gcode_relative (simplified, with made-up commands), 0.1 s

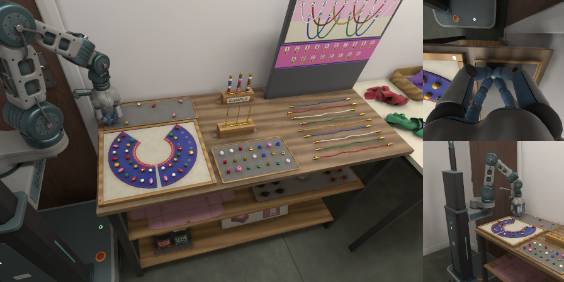R 239 -343 27, 0 1 -100, 73 -69 0, 10, tips 0 -14 158, 14 0 158, 0 15 158, -15 0 158. Base. Camera -612 -480 787, 63 -23 -74, -26 -96 7

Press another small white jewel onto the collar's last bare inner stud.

G91 G1 X-1.7 Y-2.4 Z9.4 A0.0 B0.0 C0.0 S5.9
